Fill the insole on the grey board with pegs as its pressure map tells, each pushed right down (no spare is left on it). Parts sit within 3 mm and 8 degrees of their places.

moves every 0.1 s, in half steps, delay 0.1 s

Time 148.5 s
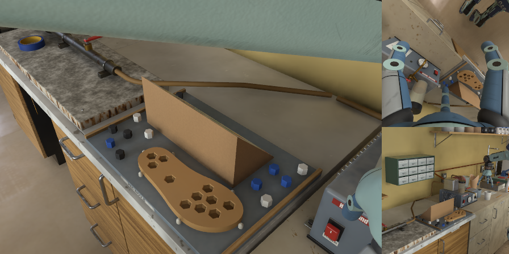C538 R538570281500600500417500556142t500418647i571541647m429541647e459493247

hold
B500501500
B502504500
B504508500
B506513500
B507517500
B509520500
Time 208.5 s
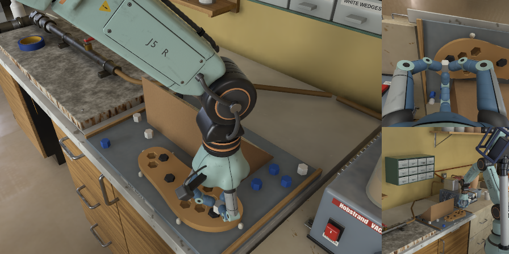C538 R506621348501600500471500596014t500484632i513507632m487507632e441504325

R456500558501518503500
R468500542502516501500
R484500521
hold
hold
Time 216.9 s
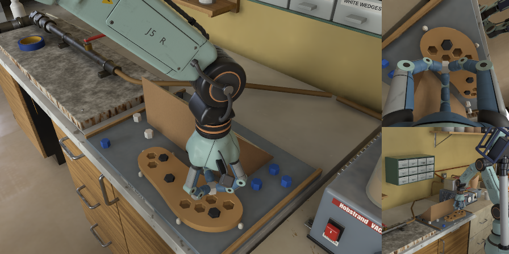C538 R506621354500600500405500532015t500484632i513507632m487507632e442505328

R501520498
R499538497
R499538497
R500528500500498500500
R498524499
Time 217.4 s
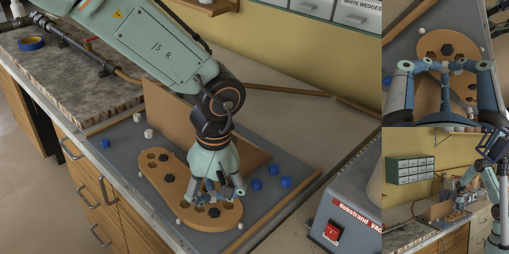C538 R506628354500600500405500532015t500484631i514507632m487508632e446508329

R500524500
R500512500
R500510500
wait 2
R500500500
R500490500
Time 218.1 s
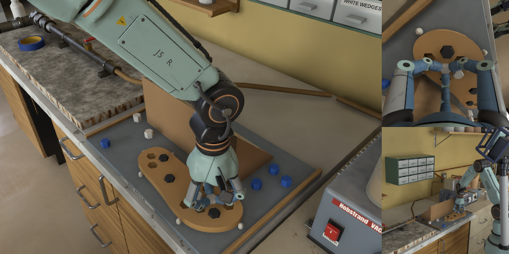C538 R506630354500600501405500531015t500485631i514508631m487508631e447508330

R500490500
hold
hold
hold
R500484500
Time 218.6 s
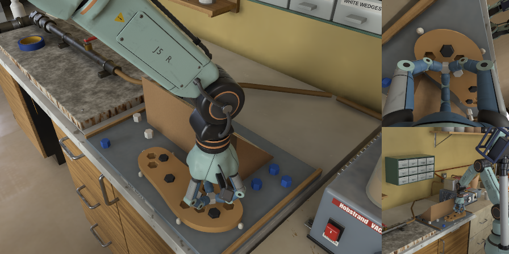C538 R506629354500600500405500532015t500485631i514508631m487508631e446508329

R500470500
R497468501
R493478505
R478488515
R460496526
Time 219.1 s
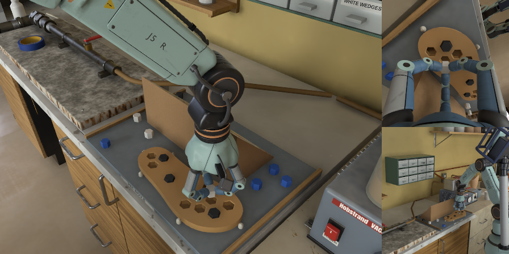C538 R504622355500600500405500532015t500485631i514508631m487508631e442505328

R441500540
R426500550
R420500554
R421500552
R422500553
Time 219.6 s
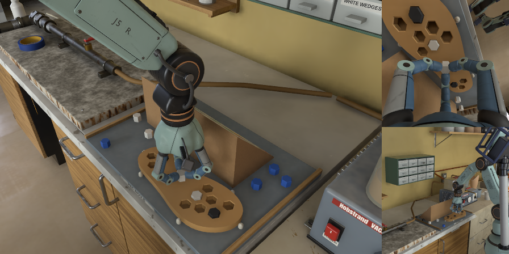C538 R486622367501600500405500532015t500485631i514508631m487508631e432501331

R420500554
R421500552
R420500554
R421500552
R423500551
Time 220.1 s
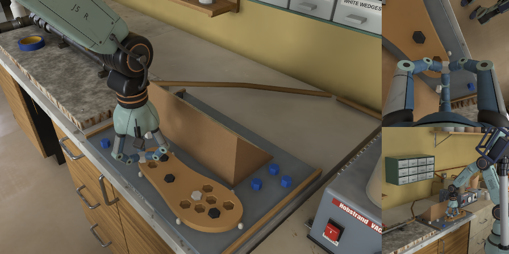C538 R464622381501600500405501532015t500485631i514508631m487508631e423499334

R438506541
R457514528
R478528515t500506497i490494494m509493493
R493538505
R500534500
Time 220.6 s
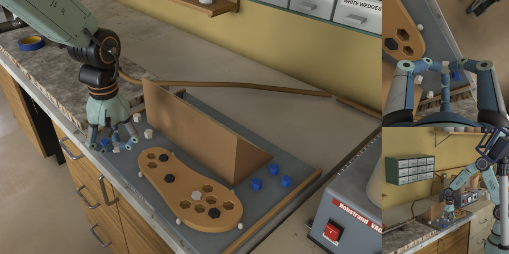C538 R451627389500600500405500532015t500484632i514507631m487507631e422501339

R500520500
R500510500
hold
hold
hold
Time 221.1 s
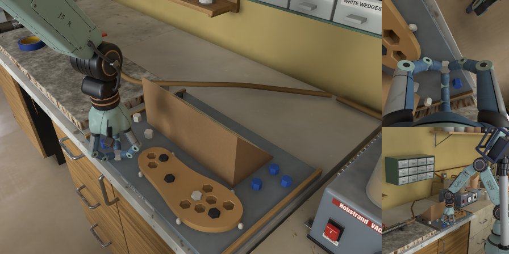C538 R451631389500600500405500532015t500484632i513507632m487507631e423502341

R500496500t500503498i495497497m505497497
R500494500t500500499i499500500m501500500
R500490500t500498500i502501500m498501500
R500484500501500498500t500497500m498501500
R503472504505502491500t500498500
R505462512508502482500
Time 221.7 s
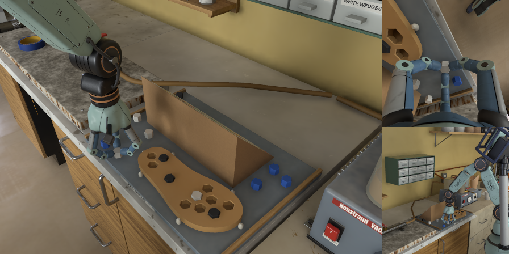C538 R451628390501600501405501532019t500481632i515508632m485508632e421500337

R517472535511504476500i501501500m499501500
R530488560513504477500
R536500571513504477500i501501501m499501501
R537504564512504479500t500500501
R547512547508502486500
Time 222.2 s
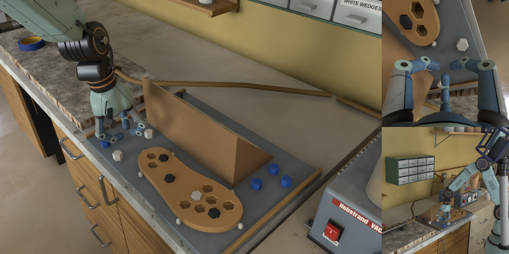C538 R459623403522597511408517536021t500481632i516509632m484509632e420501341

R554518530
R540514515
hold
hold
R498500499
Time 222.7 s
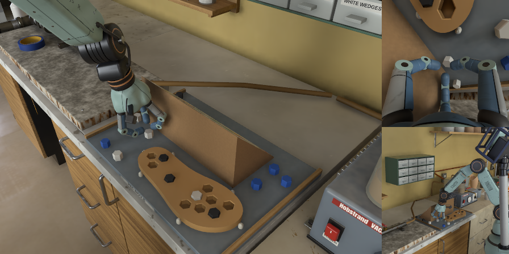C538 R468626409526596513409520537022t500481633i516509633m484509633e424505345

R500504500
R503518504
R504530505
R503528502
R500520500
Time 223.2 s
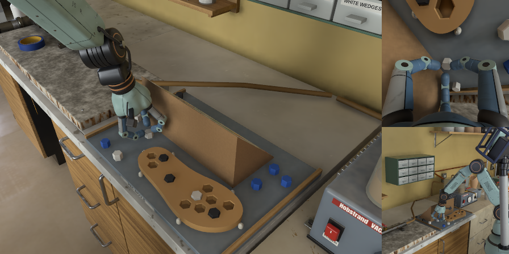C538 R468630410526596513409520537022t500481633i516509633m484509633e425507348

R495508497
R487502495
R481500494
R477500492
R480500491
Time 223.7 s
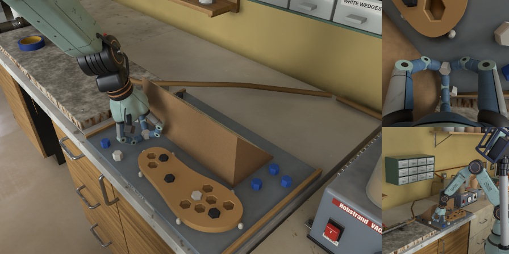C538 R465632408526596513409520537022t500481633i516509633m484509633e424506348

R485500494
R495500497
R502496501
R503482502
R502472501499500502500
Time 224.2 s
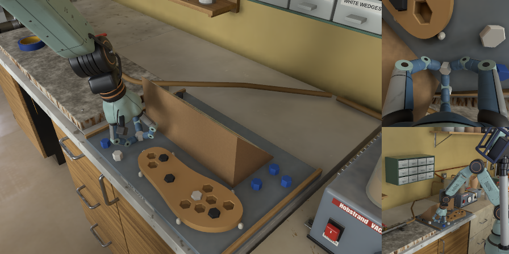C538 R463631407526596513409520537022t500481633i516509633m484509633e423505347

R501476498495498509500
R501488498490494517500
R502494501487492523500
R501496503487492523500
R502494501487494523500
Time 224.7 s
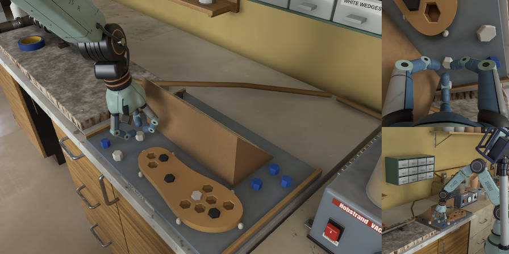C538 R463626407513599507406510532022t500481633i516509633m484509633e425506347

R500494500487494523500
R500496500492496514500
hold
hold
R500520500500496500500
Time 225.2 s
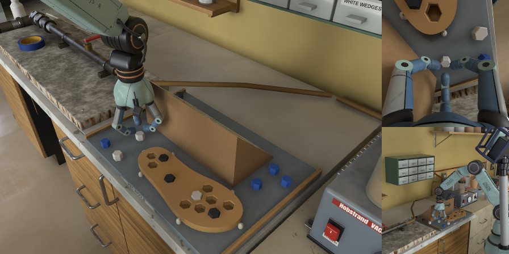C538 R462625407500600500404500528022t500481633i516509633m484509633e428508349

R499536502
R499528502500498500500
R500512500
hold
hold
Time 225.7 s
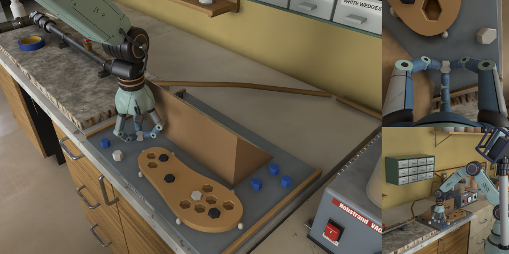C538 R462631407500600500403500526022t500481633i516509633m484509633e430511351

hold
Rt500505500i495498500m505498500
hold
Rt500505500i495497500m505497500
Rt500501499i497498498m503498498
Rt500504496i493496494m507496494
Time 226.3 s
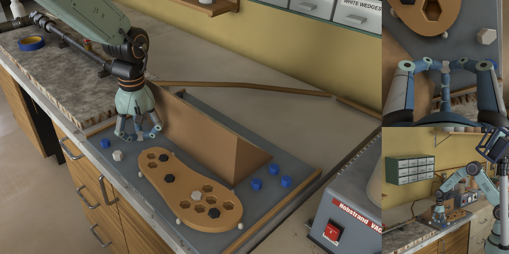C538 R462631407500600500403500526016t500484634i514508634m486508634e430511351

Rt500507494i490494491m511494491
Rt500508494i490494492
Rt500507495
hold
Rt500507496
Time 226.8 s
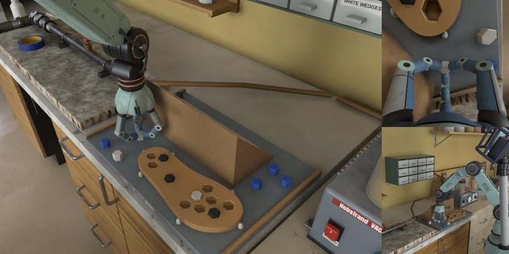C538 R462631407500600500403500526015t500484632i513507632m487508632e430511351

Ri490495493
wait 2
R500484500
R500468500
R497460498
R497458494
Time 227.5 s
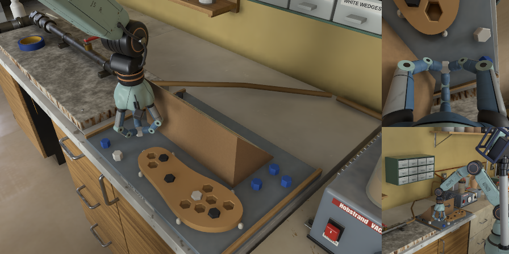C538 R462625407500600500403500526015t500484632i513507632m487508632e428508349

R505470478500502500500
R519486462
R541496443500502500500
R559500427
R567500421500502500500
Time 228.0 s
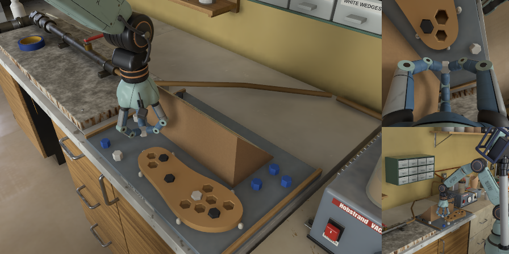C538 R470621395500600501404500527015t500484632i513507632m487508632e429504341

R569500422498502499500
R569500422498502499500
R568500419498504499500
R567500421
R566500422498502499500
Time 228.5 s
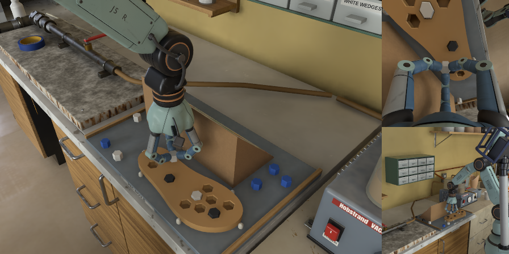C538 R489621373500600500404500530015t500484632i513507632m487508632e435503333

R569500422
R565500424500502500500
R553500438
R538500457498502499500
R519500478
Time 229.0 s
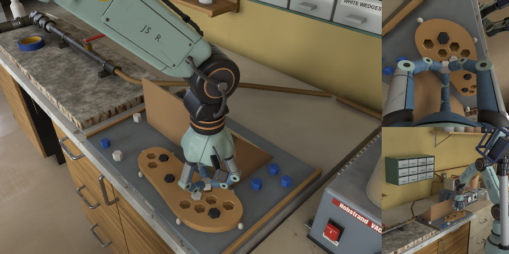C538 R505621355499600501405499531015t500484632i513507632m487508632e442505328

R506500494
hold
hold
R500520500
R499538497
R499538497
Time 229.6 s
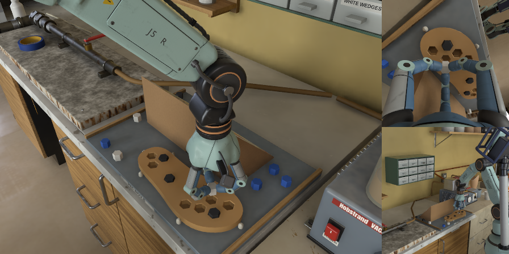C538 R506624354500600500405500531015t500484632i513507632m487508632e444507329

R501528498
R498524499m509493493
R498524499
R501522498
hold
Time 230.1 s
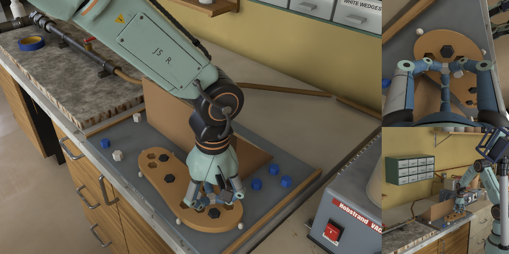C538 R506630354500600500405500531015t500485631i513508631m487508631e447508330

hold
R500500500
R500492500
R501490498
hold
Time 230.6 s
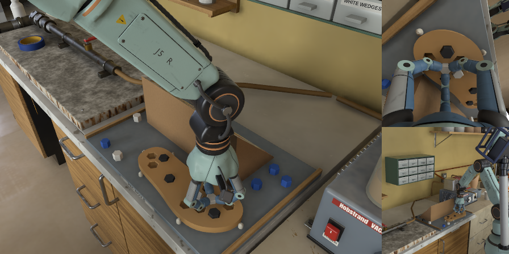C538 R506629354500600500405500531015t500485632i513508632m486507632e446508329

R500498500
hold
Rt500505497i492496495m508495495
R500502500t500502499i497499499m503498499
R500504500t500499500i501501500m499500500
R498496499t500498500m499501500
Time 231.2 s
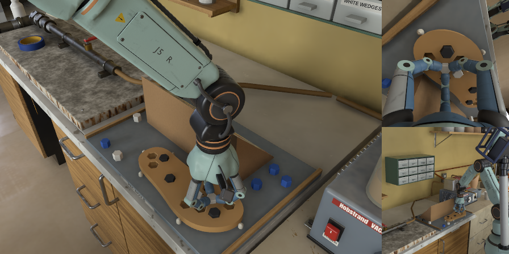C538 R506629354500600500405500531016t500484632i514508632m486508633e446508330

R500486496
R502488488
R504500480i501500500m499500500
R503508483
R501512494m499501500
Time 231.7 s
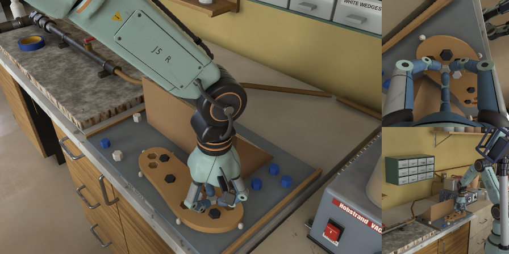C538 R506628350500600500405500532018t500482632i515508632m485508632e446507328

R500518500m499501501
R500522500i501501501
Rm498501504
R499514497m498501505
Rm497502507
